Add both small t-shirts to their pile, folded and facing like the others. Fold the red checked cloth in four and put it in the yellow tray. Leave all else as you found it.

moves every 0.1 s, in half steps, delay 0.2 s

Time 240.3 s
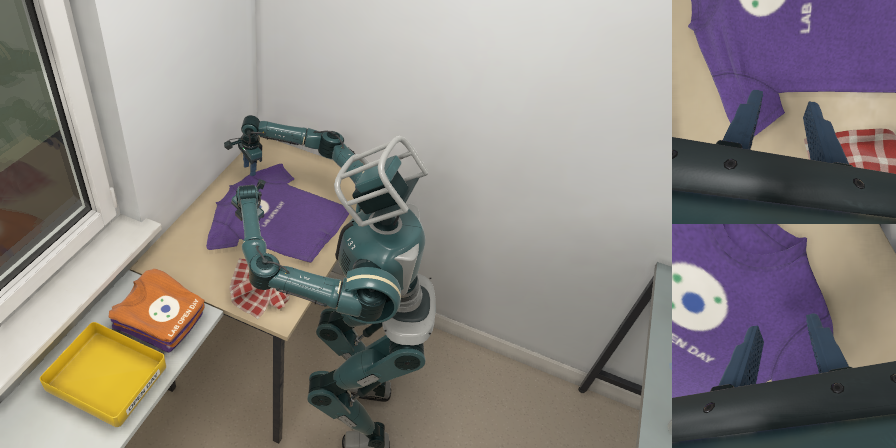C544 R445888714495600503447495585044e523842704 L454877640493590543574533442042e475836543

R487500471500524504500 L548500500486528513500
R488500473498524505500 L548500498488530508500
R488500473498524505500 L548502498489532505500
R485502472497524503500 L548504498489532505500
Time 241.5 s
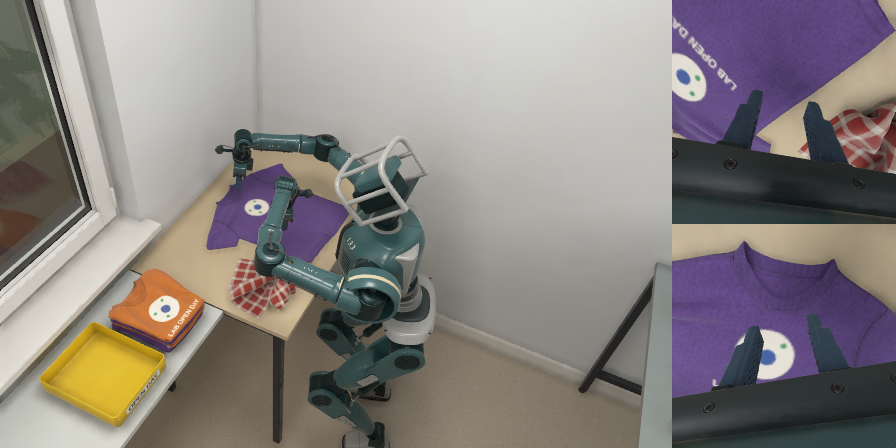C544 R437889695488599505499495600044e518843701 L485880638496598521514522403042e478830552

R485510467499524503500 L554524493488532508500
R486510469500524504500 L553526492487532506500
R485512467498524505500 L553528492489530505500
R483512466497524503500 L553530492489530505500
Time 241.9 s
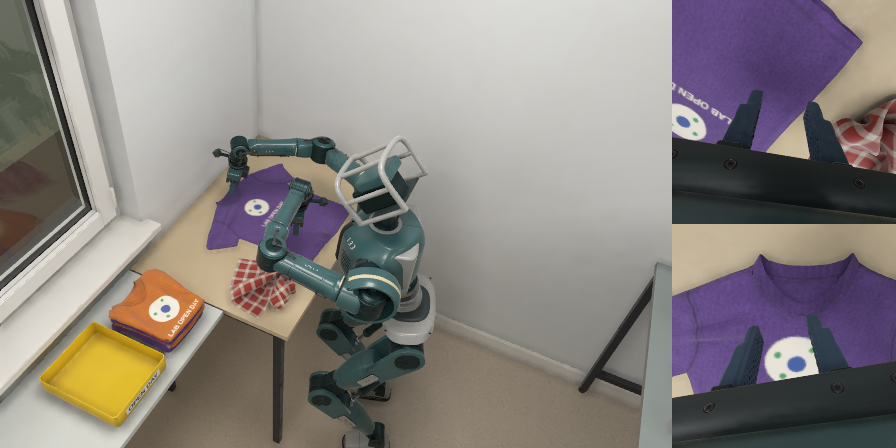C544 R434891689486599505515497599044e515845698 L495884637495599515493515401042e480830556

R483512466497524503500 L555534491487532506500
R484514465497524503500 L555536491489530505500
R489510476499518503500 L541528493493522503500
R495504489 L518512496496510502500
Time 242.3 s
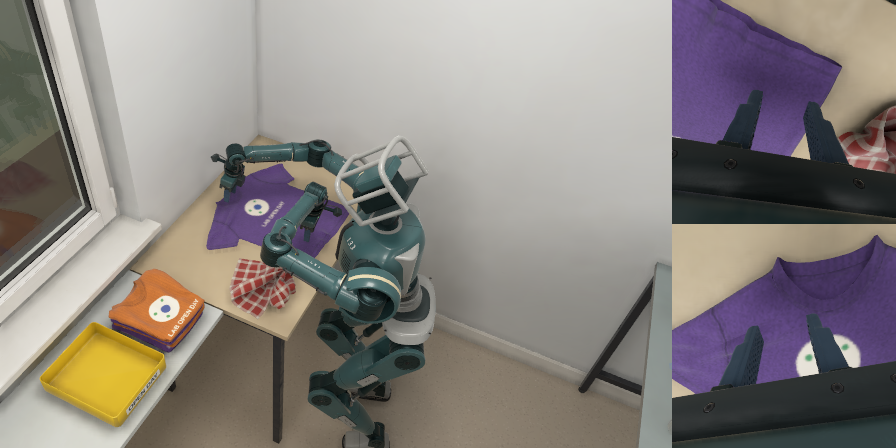C544 R430893681485599507535499594044e511846695 L509891635493600506467504406042e483831562

hold
R500500500
hold
R493510499 L500510500
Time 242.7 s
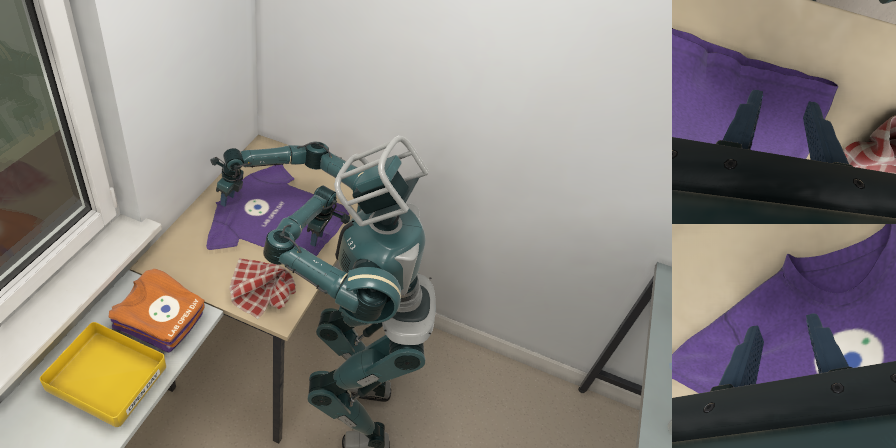C544 R429895678484598507543500590044e510847694 L514895634492600504457500410042e484832565

R486526498 L502526504
R479538496 L502538505
R477542497 L502540505
R479540496 L502540504
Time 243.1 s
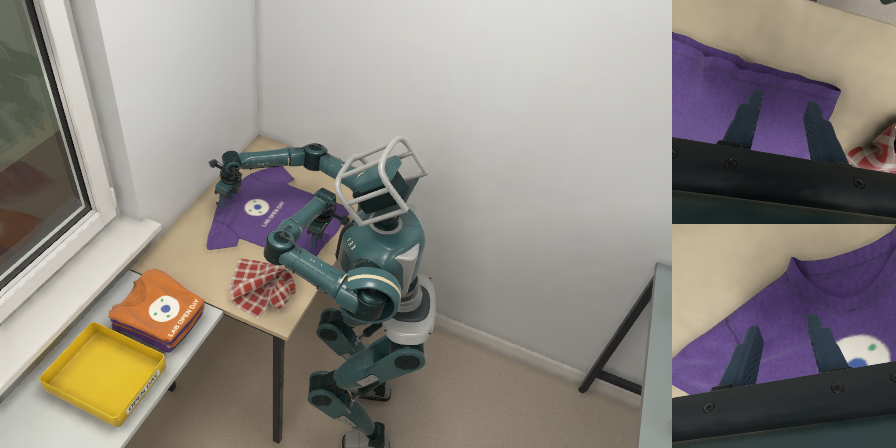C544 R426898677484599507543500590044e509848692 L514899634492600504457500410042e484834565

R479538498 L502540504
R484530498 L502528504
L501512502
R500500500501500502497
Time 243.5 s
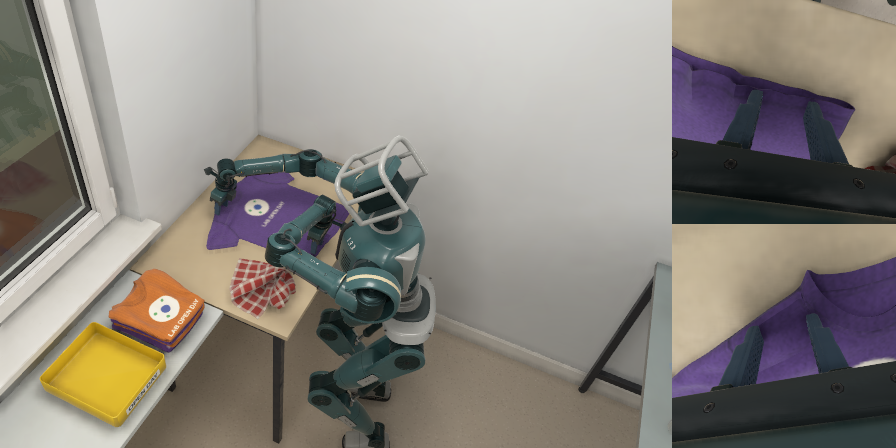C544 R422907677485599507543500590044e505851687 L515907635492600503457500410042e485838567

R500498500
hold
hold
hold
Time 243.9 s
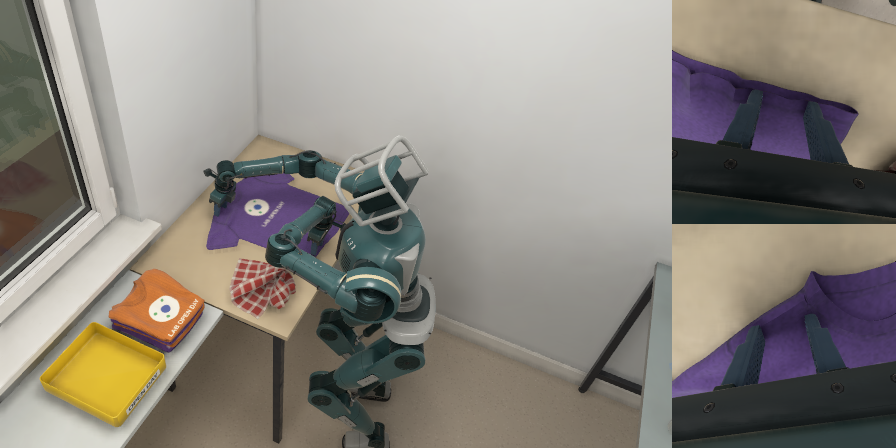C544 R421908677484598508543500590041e504852687 L515908635492600504457500410042e485839567

hold
R500500500500500500503
R500502500 L500502500
R500506500 L500506500
R500508500 L500506500
R498508501500498500497 L500506500
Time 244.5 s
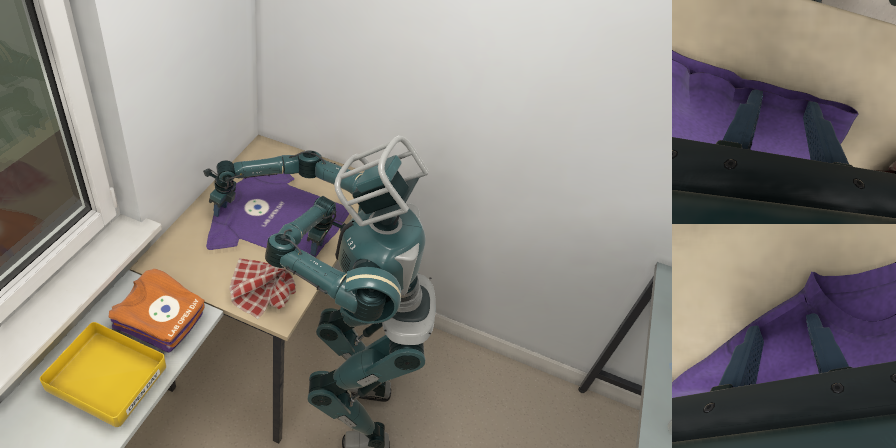C544 R421908677484598508543500590044e504852687 L515908635492600504457500410042e485839567

R498508501 L500506500
R500508500500500500497 L498506501499500498496
hold
R501508502
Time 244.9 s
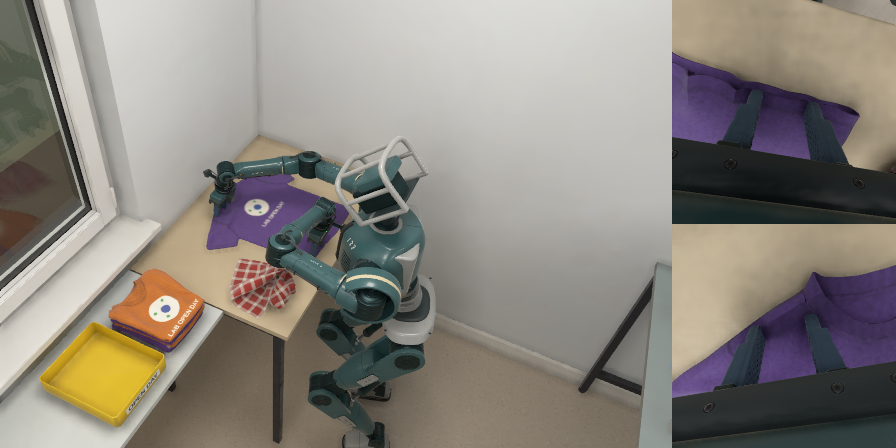C544 R421909677483598507542500591039e504852686 L515909635492600504457500410042e485839567

L499506498
R501510502499500498494 L499506498500500500494
hold
hold
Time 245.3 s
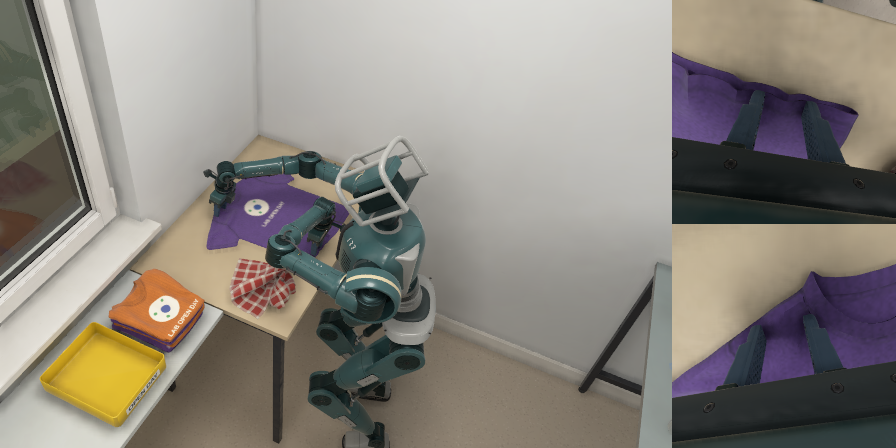C544 R421909677483598507542501591034e504852686 L515909635493600504457500410034e485839567

R501508502
R501508502502500499495 L498504501498500501495
hold
R501510502 L500506500
hold
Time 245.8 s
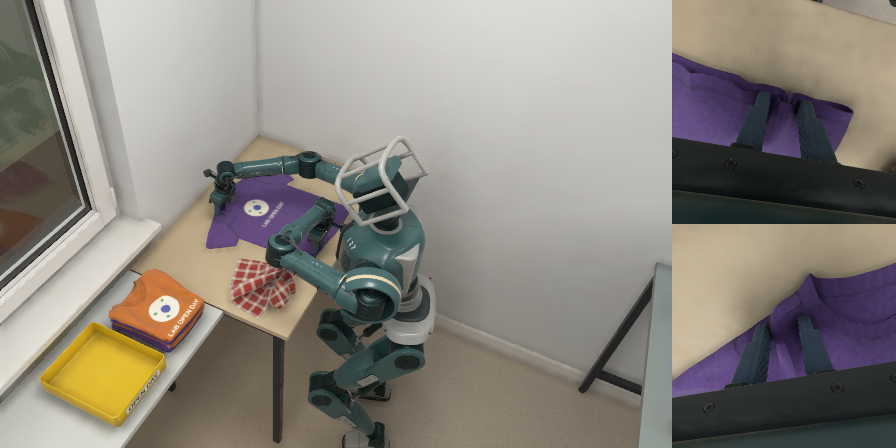C544 R421909677483598507542501591028e504852686 L515909635492600503457500410028e485839567

R500510500499500498494 L498506501500500500495
hold
R503508501
hold
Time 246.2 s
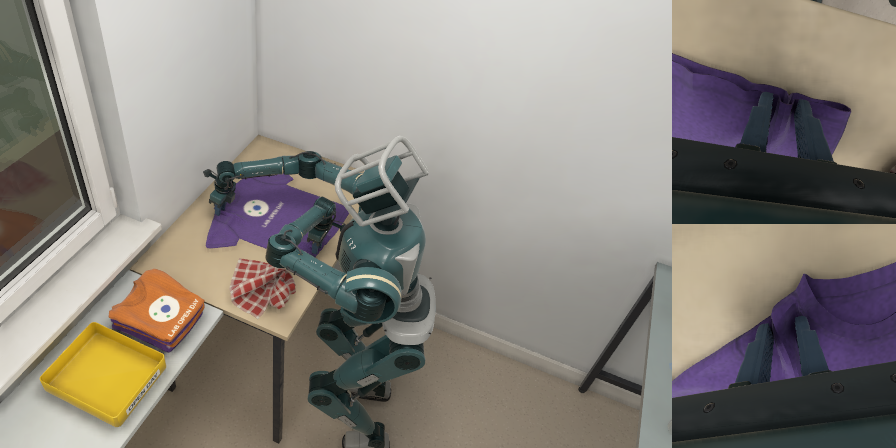C544 R421909677483598507542501591024e504852686 L515909635492600503457500410023e485839567

R501510502502502499495 L499506498500500500495
hold
hold
hold
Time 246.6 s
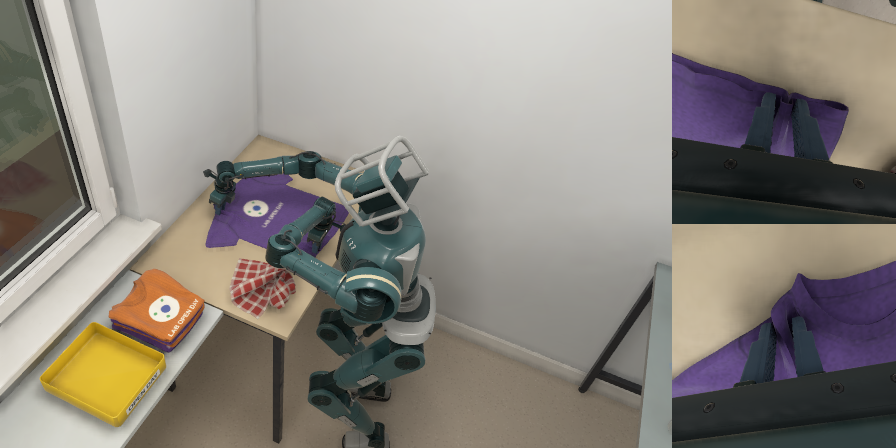C544 R421909677483598507542501591017e504852686 L515909635492600504457500410018e485839567

R500508500499500498495 L497506499500500500494
hold
hold
R501510502 L500506500
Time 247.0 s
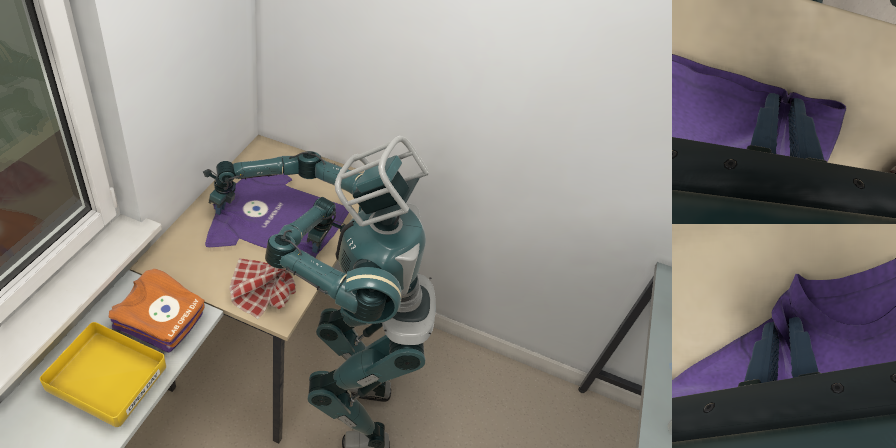C544 R421909677484598507543501590013e504852686 L515909635492600504457500410012e485839567

R501510502500500500494 L500504500498500501494
R503508501500500500494 L498506501498500501494
R503510501 L498506501
hold
hold
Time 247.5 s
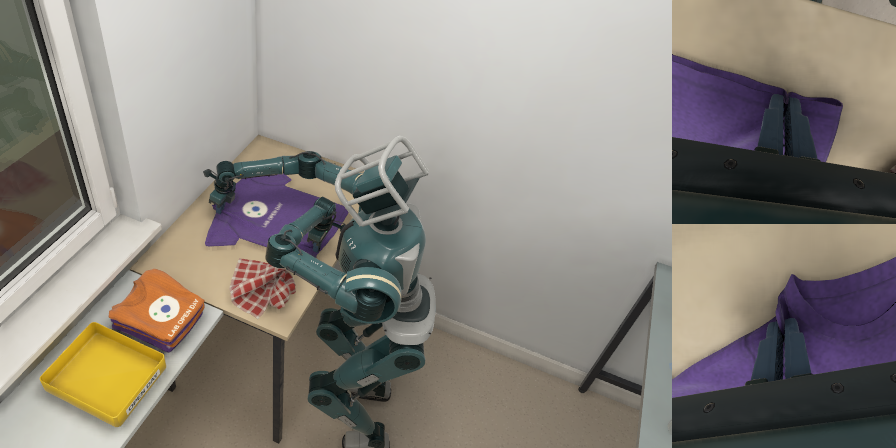C544 R421909677483598507542501591005e504852686 L515909635492600504457500410004e485839567

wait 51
R500510500 L497506499
R500510496 L498506495 B499498500
R497510488 L495506489500498500500 B499495499
R495510480 L494506481 B499492498
R495510474501498497500 L494506476 B500490498
R493510470 L494506472 B499488498
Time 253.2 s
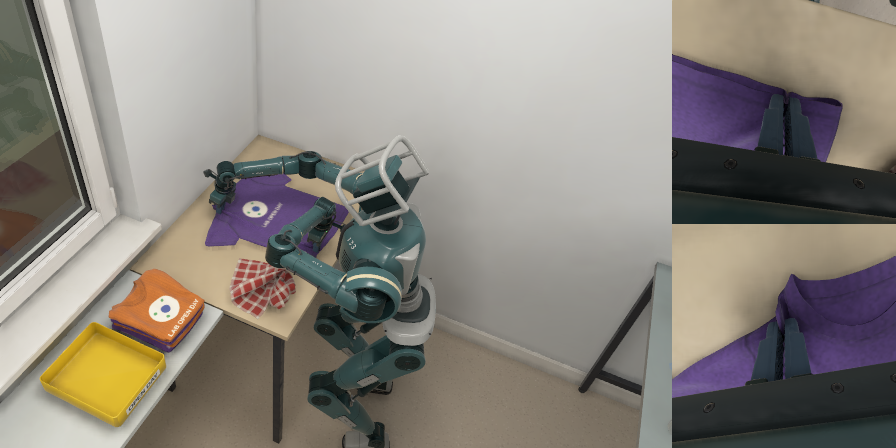C544 R421909677483598507543501590005e504852687 L515909635492600504458500409004e485839567

R491510467 L492506468 B499486497
R491510467500498500500 L492506468500498500500 B499486497
R492510468 L493506470 B499487498
R492510473 L493506475 B499488498
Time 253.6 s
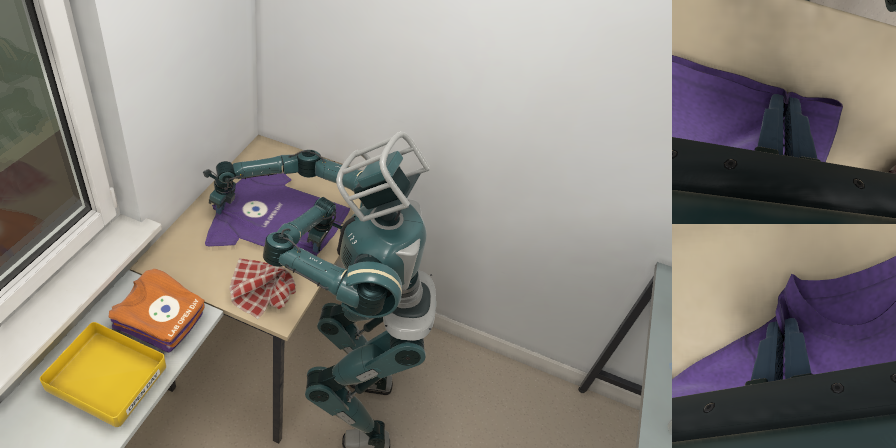C544 R421909676484598507543500591005e503852689 L515909635492600504457500410004e483838568

R494510478 L495506480497500499500 B500490498
R495510485 L496506486 B500493498
R497510493 L497506493
hold
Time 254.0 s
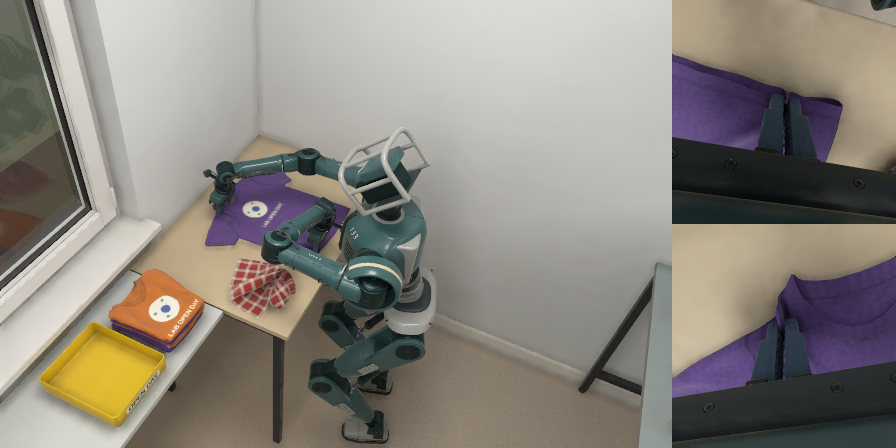C544 R421909676484598507542500591005e503852691 L515909635492600504458500409004e482838570

hold
hold
R502476508505500497500 L503476507505500497500
R502450514511500495500 L506450513511500495500
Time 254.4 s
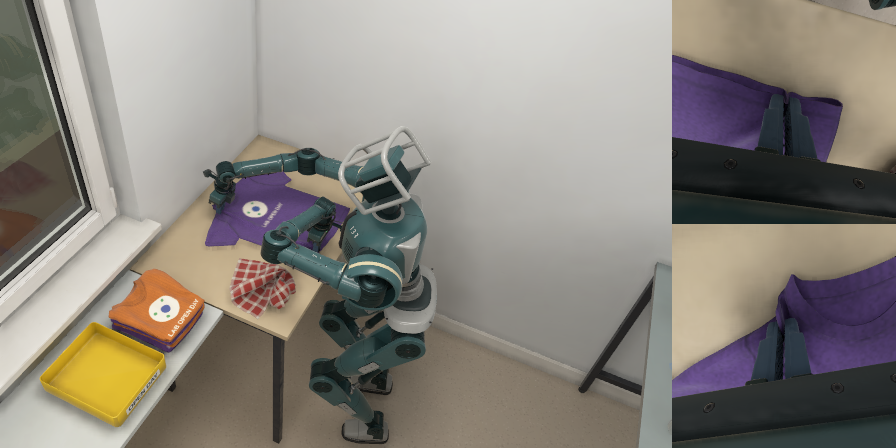C544 R421909676484598507543500590005e503852691 L515909635492600504457500410004e482838570

R504436518514500493500 L509438515514500493500
R508440518514500493500 L511440519514500493500
R508444521514500493500 L510444522514500493500
R509444524513500494500 L513446523513500494500
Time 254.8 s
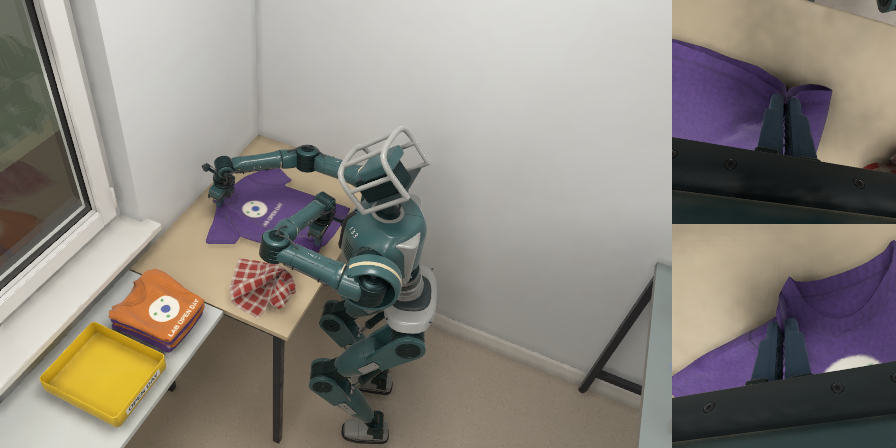C544 R422900679487598514542493590005e502848691 L516900637496599510457507410004e481835567

R512444525513500494500 L512446525513500494500
R514446529513502494500 L511446528513500494500
R514448529513502494500 L514448531513500494500
R514448531513500494500 L515448533513500494500
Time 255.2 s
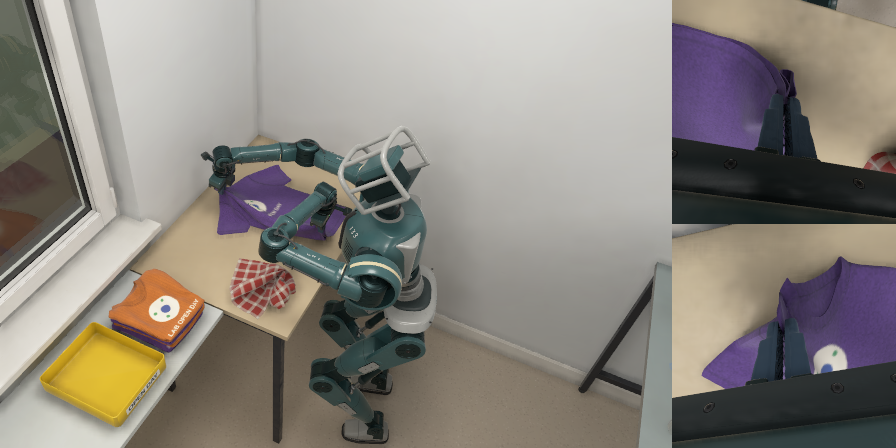C544 R424888684491597524541482589005e501841690 L518888642500598520458518411004e480831566

R515450533513500494500 L515450533513500494500
R516450534513500494500 L515450533513500494500
R516450534514500491500 L516452534514500493500
R516450534516500492500 L517452536514500493500
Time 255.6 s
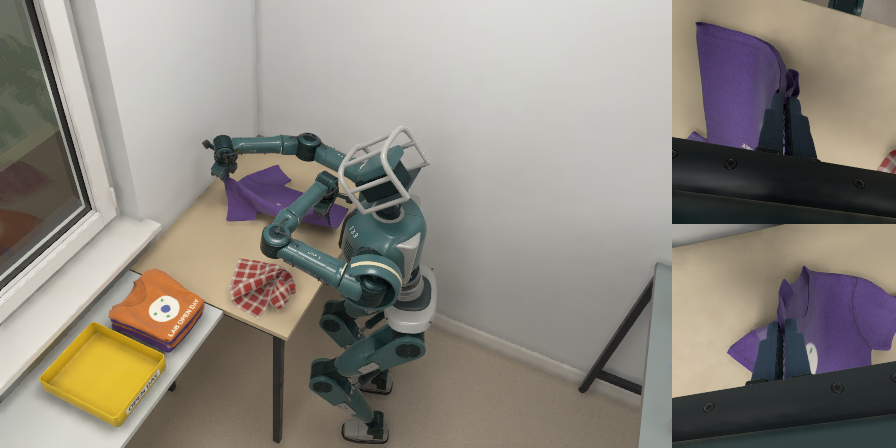C544 R427877691495594533541472587005e502835691 L522877649504596529459529413004e482829568

R516452534516500492500 L517452536516500492500
R516458534514500493500 L516456534514500493500
R510474522 L510474522509500496500
R503492507504500498500 L503492507
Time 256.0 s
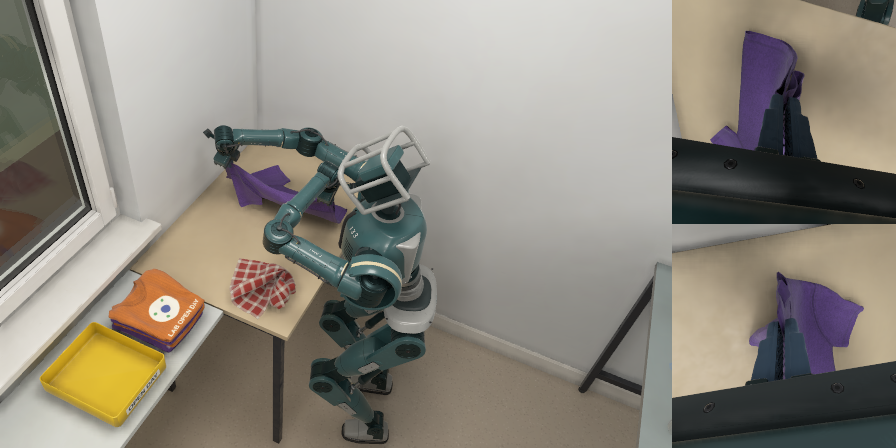C544 R430866698500590543539460583005e503830691 L525866657509591539461540417004e483827570

hold
hold
R500500500
hold
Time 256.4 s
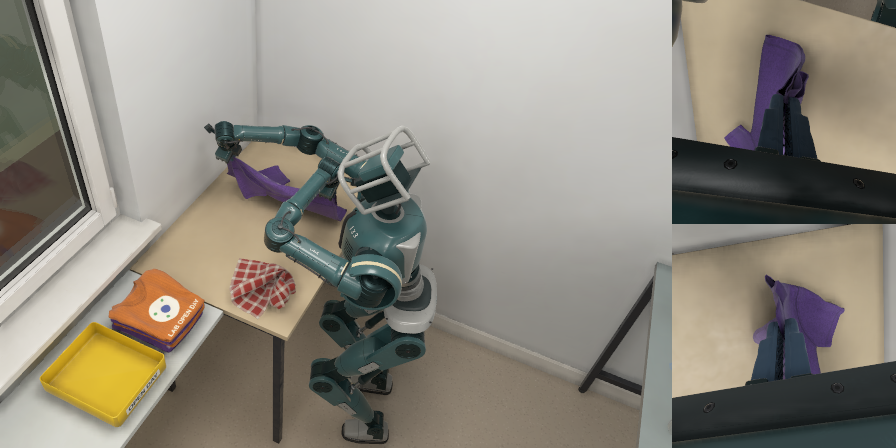C544 R432863701502589546538456582005e503828691 L526862660511590543462544419004e484826571

L500500500
hold
hold
hold
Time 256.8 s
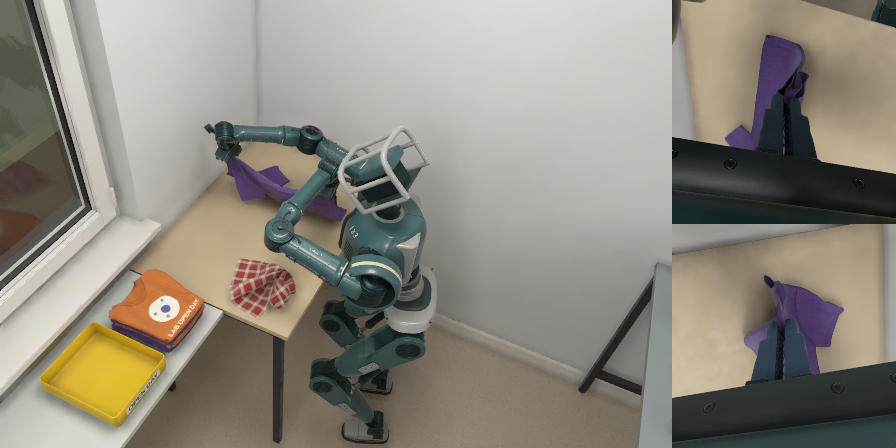C544 R432863701502589546538456581005e503828691 L526862659511590543462544419004e484826571

hold
hold
hold
hold
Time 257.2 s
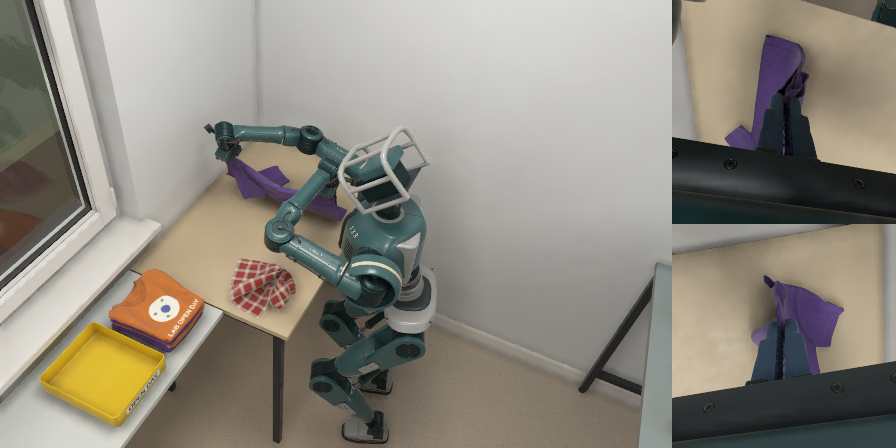C544 R432863701502589546538456582005e503828691 L526862660511590543462544419004e484826571

hold
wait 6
R492506484496500502500 L492506484498500501500
R487514467495500503500 L487514467495500503500
R483518459495500503500 L483518459493500503500
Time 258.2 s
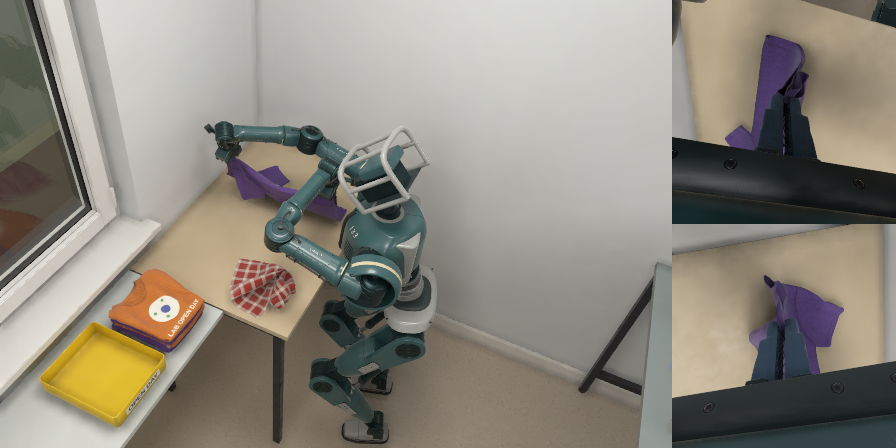C544 R432863701502589546538456582005e503828691 L527862660511590543462544419004e484826571

R482520462493500503500 L482520462493500503500
R484522466493500503500 L484524466493500503500
R485526467495500503500 L487526467495500503500
R485528467 L485528467496500502500
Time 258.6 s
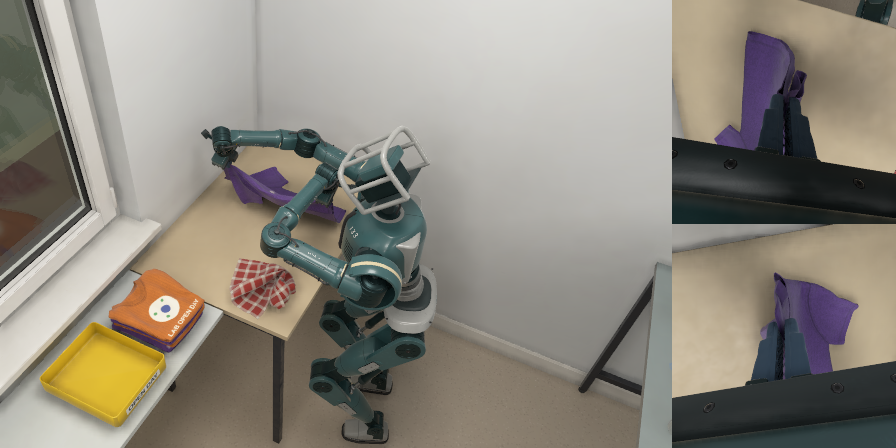C544 R428866694500591542539461583005e501829687 L523866652509592539461539417004e481827566

R484528470497500504500 L486530469
R485532472 L486532471496500502500
R487532473498500501500 L486532471
R486532471496500502500 L486534471496500502500
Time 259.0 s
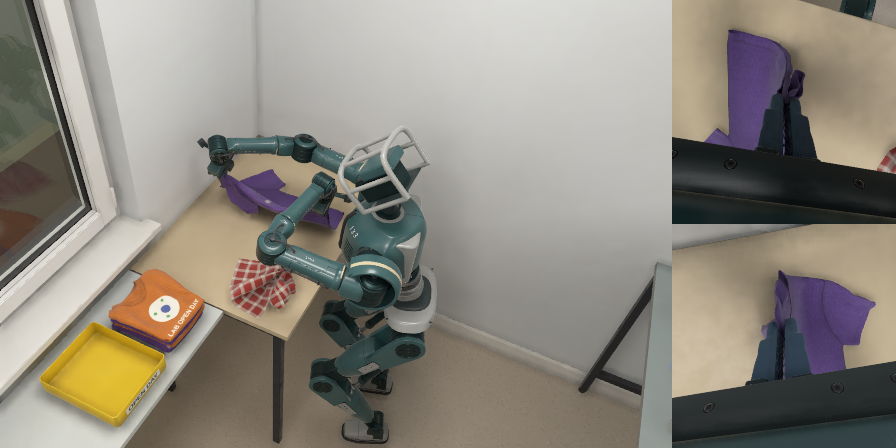C544 R425872686499592539540464585005e498832683 L520872645508593537460536416004e479830560

R486534471 L486534471496500502500
R485534474496500502500 L487534473496500502500
R487534473496500502500 L488534475496500500500
R488534475496500502500 L488534475495500503500
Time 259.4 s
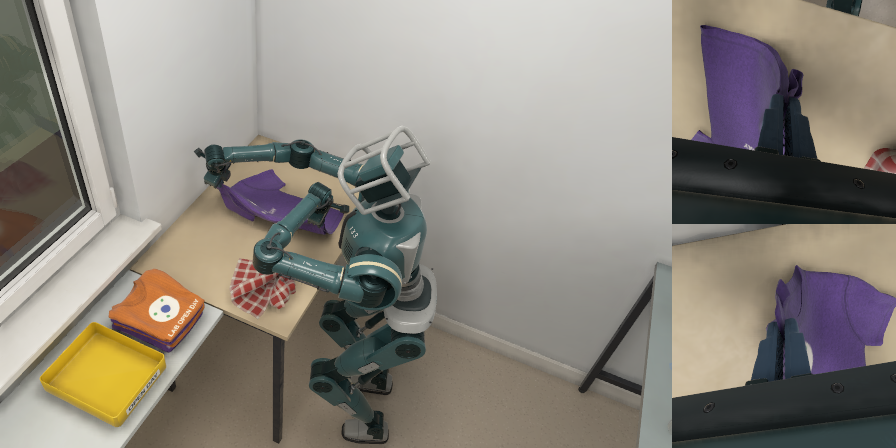C544 R423878681498593538540466585005e496836679 L517878640506594534460534415004e477833554

R488534475495498503500 L488534475495500503500
R488536475 L489534472496500502500
R485536474496500502500 L488534475496500502500
R485534474497500504500 L487534473496500502500
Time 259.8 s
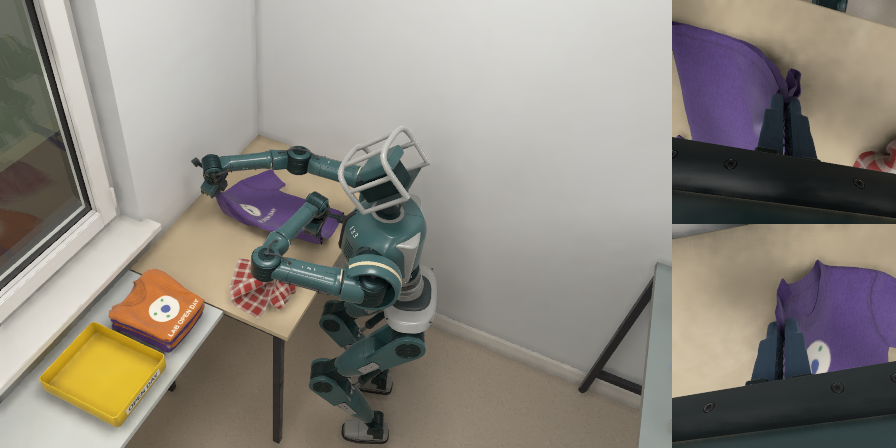C544 R420887675497594534540470586005e494839675 L514887633505595531460530414004e475836550

R487532473497500504500 L487534473496500502500
R487532473496500502500 L487534473496500502500
R487532473496500502500 L487532473496500502500
R486532471 L486532471
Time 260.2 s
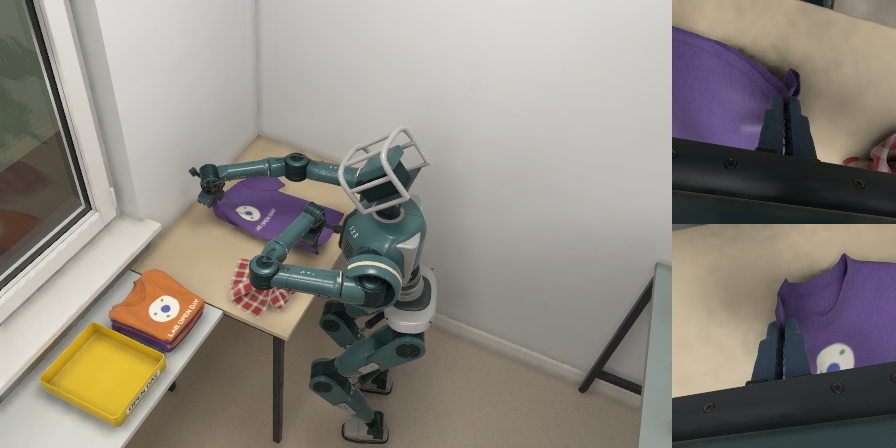C544 R417895669495595532541472587005e493843669 L511894627504596529459528413004e475839544

R485530474498500501500 L486532471496500502500
R486528475498500501500 L490528474
R487524477496500502500 L490524478498500501500
R492518482e500502411 L492520482
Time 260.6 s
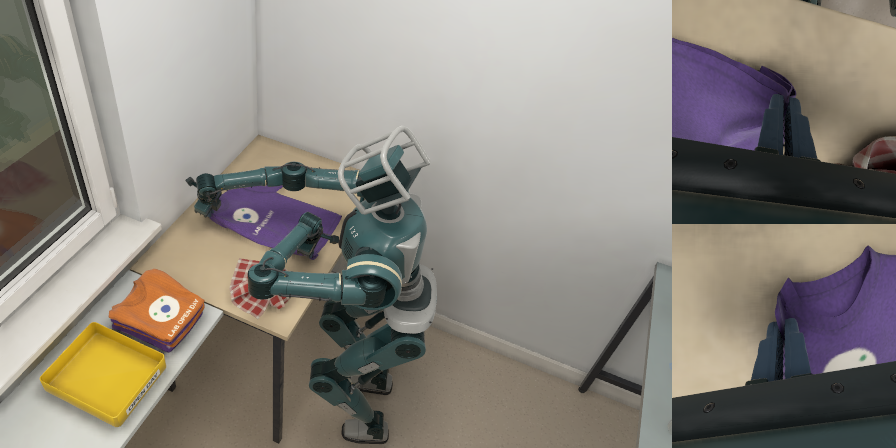C544 R414902663495595530541474587005e491846659 L509902621503596526459525412004e474843539

R498508490e503498437 L495510489
R500502496
L500500500498500501500
Re501500493 L500500500
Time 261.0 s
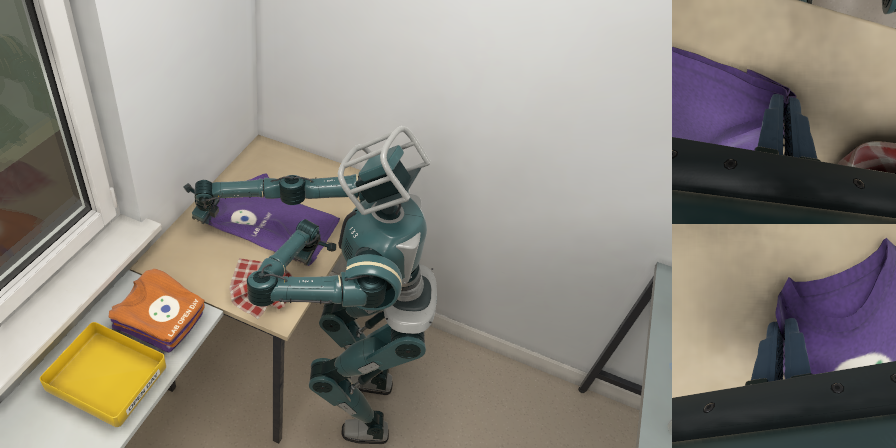C544 R413906659494596528541476588005e491847644 L507906617503597526459525412004e474845535

Re501500488
Re500500487
Re502500486
Re502500486
Re502500486 L499500503
Re502500486
Re502500486
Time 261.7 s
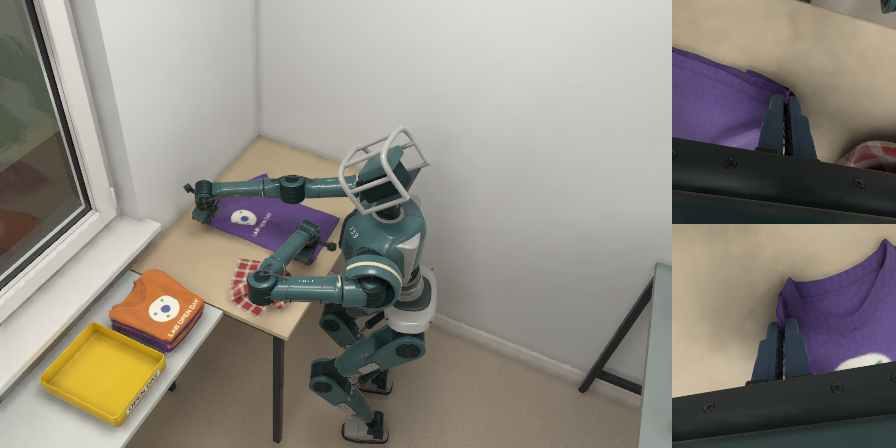C544 R412906659494596529541476588005e491847646 L507906617502597525459524412004e474844535

Re502500486
Re502500486
Re502500486
R500500500500500500522 L500500500500500500522
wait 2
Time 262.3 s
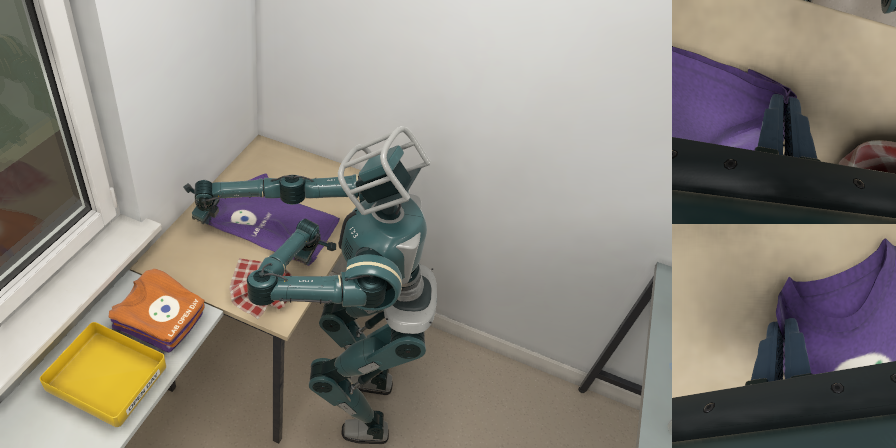C544 R412906659494596529541476588005e491847646 L507906618502597525459524412004e474844536

hold
hold
hold
hold
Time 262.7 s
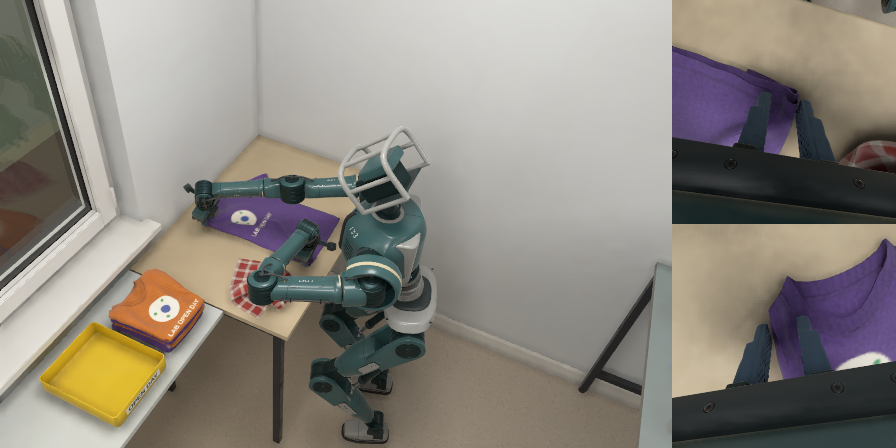C544 R412906659494596529541476588027e491847646 L507906618502597525459524412026e474844536

hold
R501482493500500500505e499500540 L497482495500500500505
R501464488500500500509e500492562 L495462489500500500509
R505458491496500506500e501490581 L497458493496500502500
R509464496493500510504e511496594 L499462498491500504505
R512464507488498517500e518500609 L500464509484500508500
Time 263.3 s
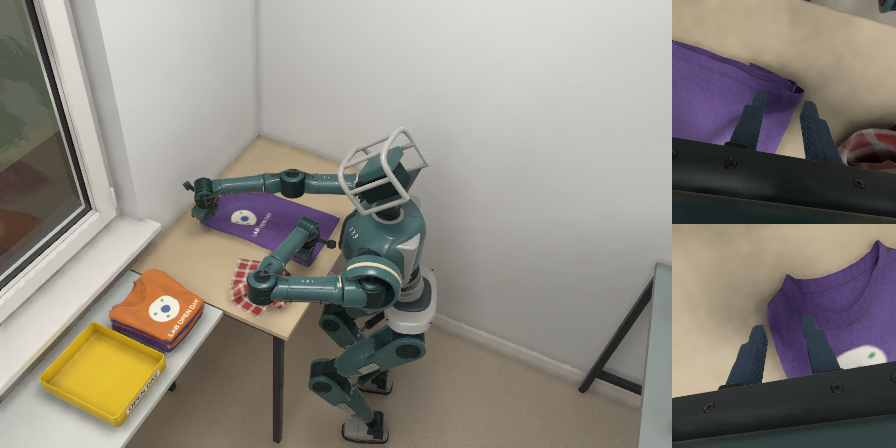C544 R412902658494596529541476588036e490846653 L506902617502597525459524412035e474842534

R518472514484498518505e529512608 L504468514478500510504
R521472521482498522500e538510608 L507468523478500510500
R523474527482498524500 L510472531478500510500
R518484520489498514500 L508482523486500507500
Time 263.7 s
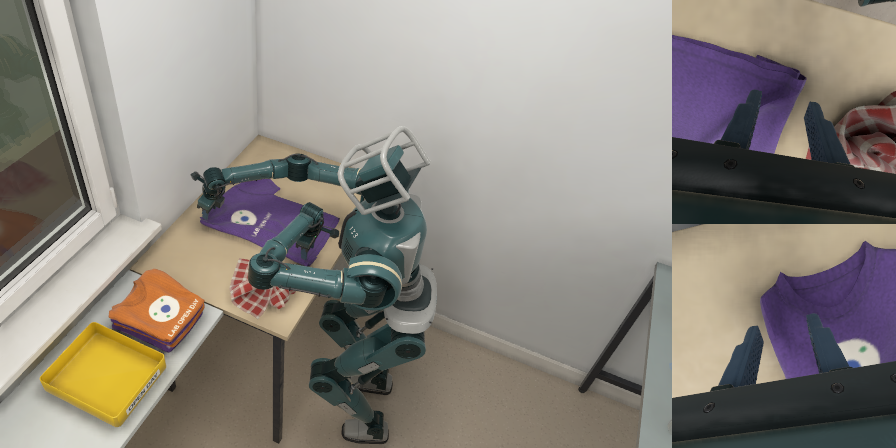C544 R415893659481596520543490590045e494847675 L507893618496599513458510410044e475834542

hold
hold
R499500498500500500500 L497502499500500500500
hold
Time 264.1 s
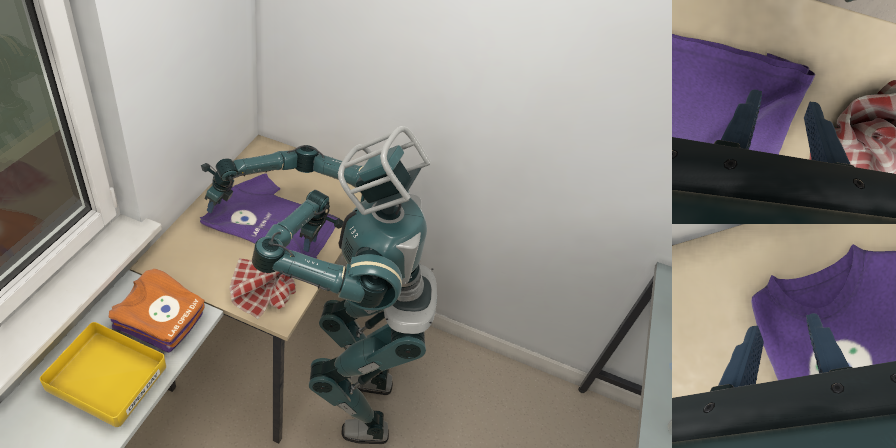C544 R418890663472595514543500590045e501848689 L508890622492600504457500410044e477829553

L500500500
hold
hold
B500499500
B500494500
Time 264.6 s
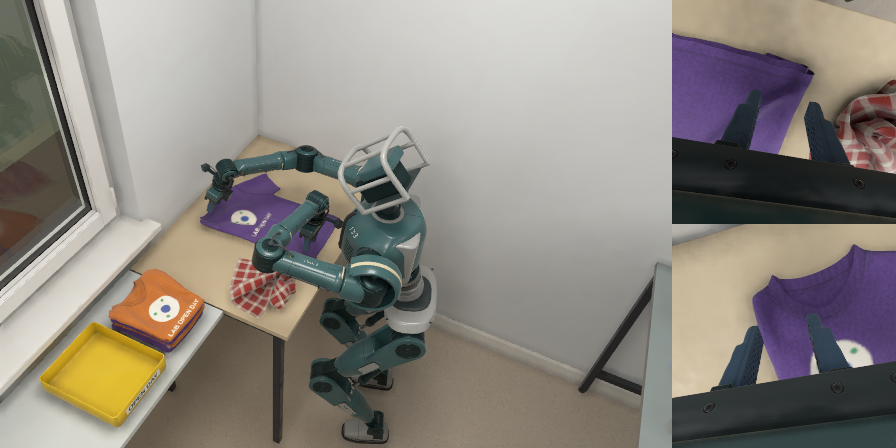C544 R418890663472595514543500590045e501848689 L508890622492600504457500410044e477829553

B500486500
B499479500
B499473499
B499469499
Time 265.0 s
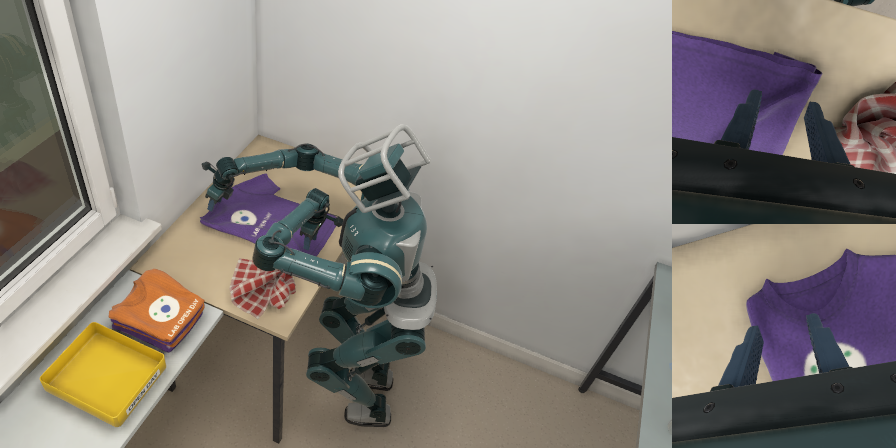C544 R419890665472595514543499590045e501848692 L508890624492600504457501410044e477829556

B500469500
B500470500
B499474500
B499480500
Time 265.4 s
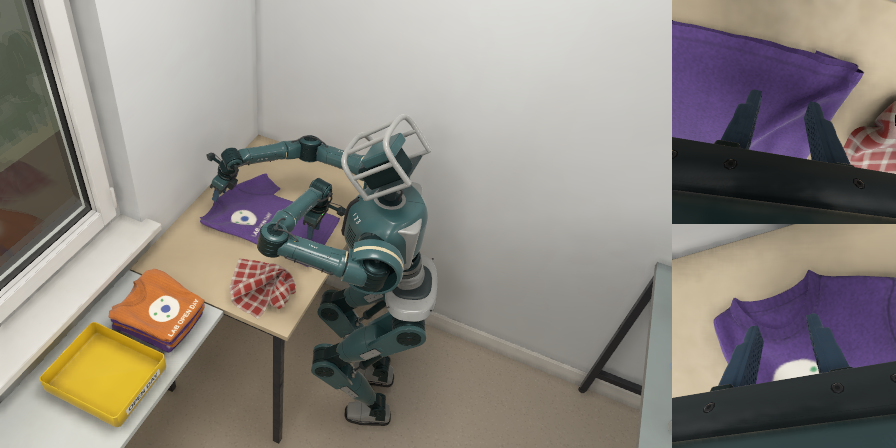C544 R421890680472595514543500590045e503848704 L511890639492600504457500410044e479829568

B500487500
hold
hold
hold
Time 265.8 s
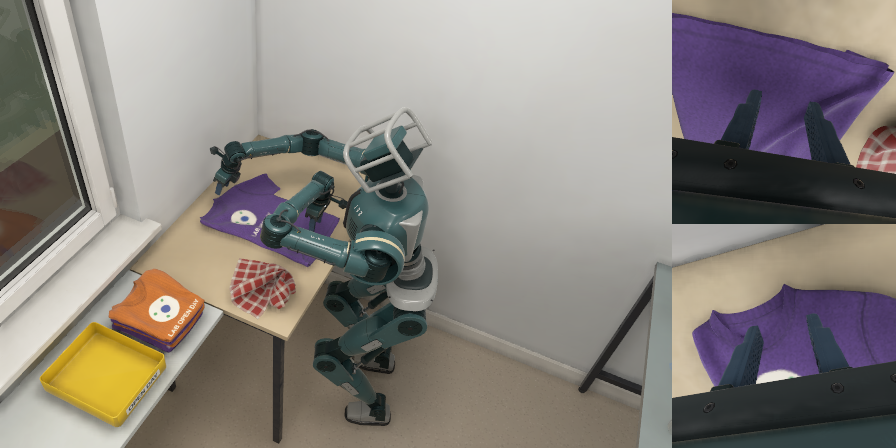C544 R422890688472595514543500590045e505848713 L512890647492600504457500410044e481829578

hold
hold
R506510508 L517510516498500496500
R512518516501500502500 L532520531497500495500
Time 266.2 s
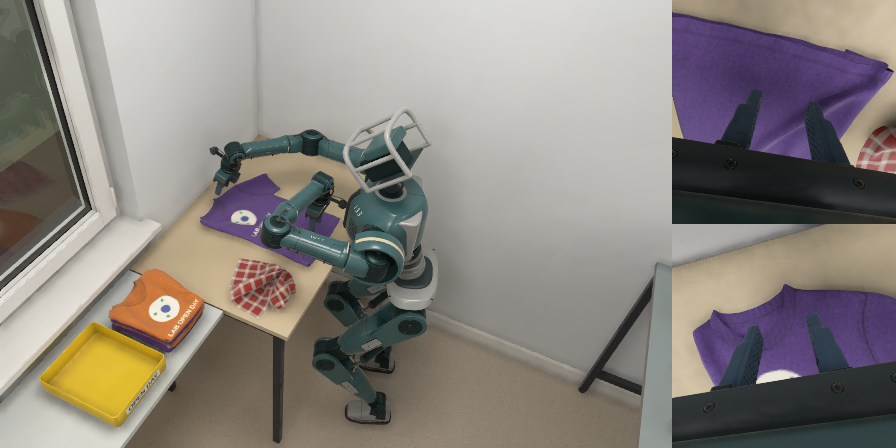C544 R422890687472595514543500590045e505848713 L512890646492600504457500410044e481829577

R515524522502500504500 L540524539497500493500
R514524520 L539522537497500493500
R516524519501500502500 L539522537497500493500
R515522517501500502500 L538522533497500495500
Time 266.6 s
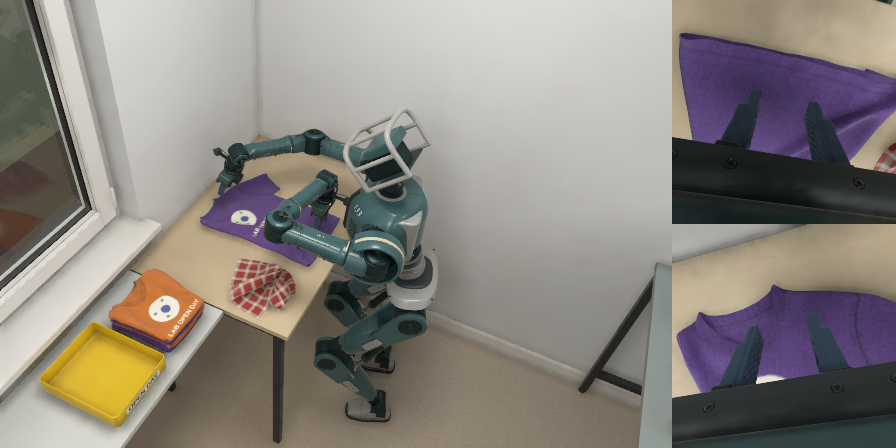C544 R425894691470594515543500590045e507850717 L519894653497600502457500410044e482832585

R508514512 L524514522
R502504504
L500500500
hold
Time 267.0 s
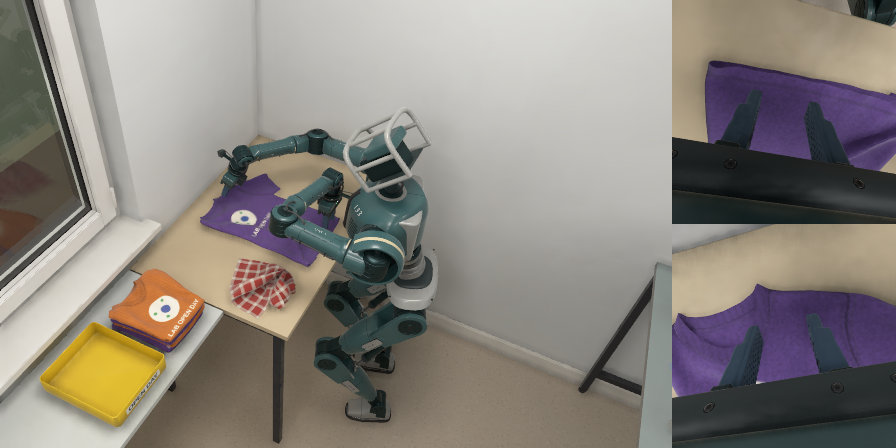C544 R427897694469594515543500590045e510852721 L525897659500600500457500410044e486835594

hold
hold
L499500498
R499498498
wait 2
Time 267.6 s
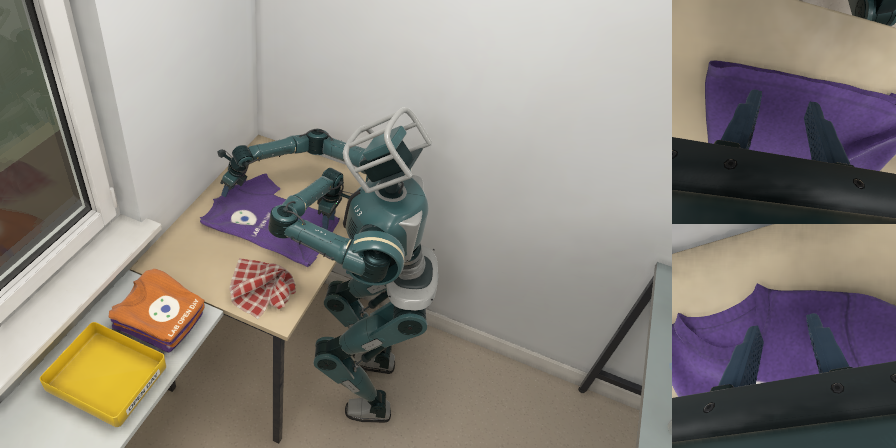C544 R427898694470594515543500590045e510852721 L525897658500600500457500410044e486835594

hold
R495514504497500499500 L501514502
R493526508496498497500 L501526502
R492534511497498495500 L502532504499500498500
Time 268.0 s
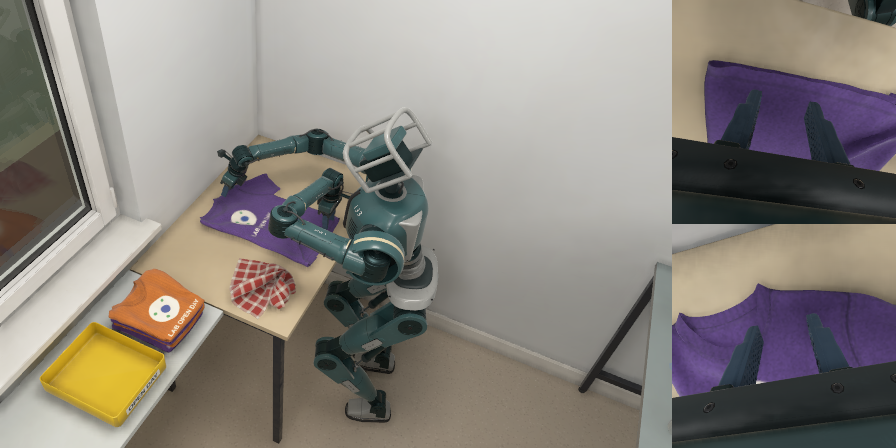C544 R427897694470594515543500590045e510852721 L525898658500600500457500410044e486835594

R492532511497500495500 L500532504
R493532508497500495500 L502532504
R493528508498500496500 L502530504
R496518506499500498500 L501518502498500501500
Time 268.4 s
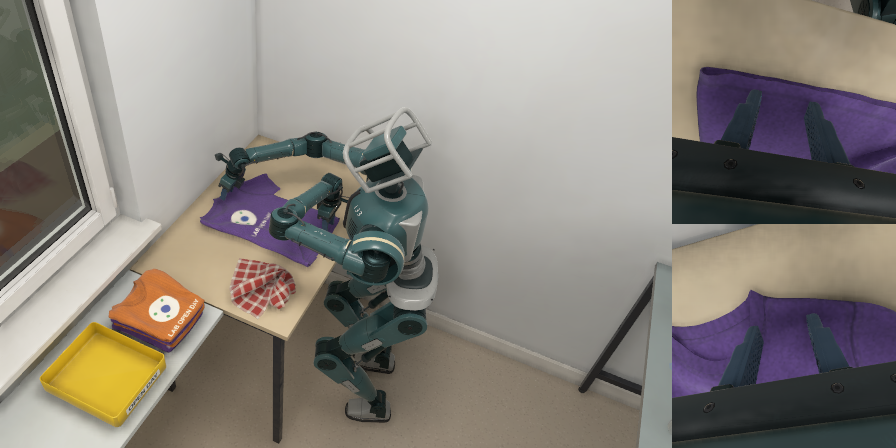C544 R425904696473596512542500591045e509854719 L525905659501600500457500410044e486838595

hold
R500500500
hold
hold
